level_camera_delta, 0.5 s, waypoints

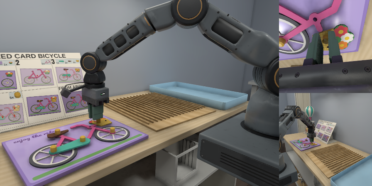R -153 236 656, 0 100 0, -70 0 71, 14. Base. Camera 291, 0 23 97, 100 -2 0

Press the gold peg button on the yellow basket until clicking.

R500501500500500500486 B500500500
